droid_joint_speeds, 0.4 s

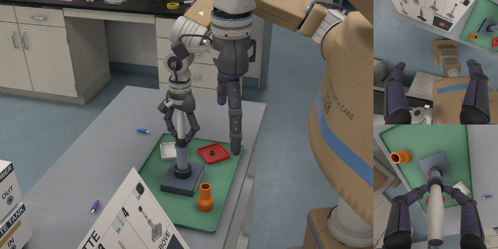R joints 117 24 -130 94 -60 22 -160, 427 -252 170, 0 0 -100, 74 -67 0, 30, tips 0 -23 146, 0 23 146. L joints 162 -2 -146 79 -59 80 -116, 369 177 481, 0 0 -100, 0 -100 0, 126, tips 0 75 146, 0 -74 147. Torso joints 586. Base. Camera 471 767 848, -5 -85 -53, -100 7 -2

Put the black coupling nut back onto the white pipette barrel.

[-0.17, 0.12, 0.34, -0.03, -0.31, -0.15, 1.92, 0.88, 0.000, 0.000, 0.000, 0.000, 0.000, 0.000, 0.00, 0.00, 0.00, 0.00, 0.00, 0.00, 0.00, 0.00, 0.000, 0.000, 0.000, 0.000, 0.000, 0.000, 0.000, 0.000, 0.000, 0.000]
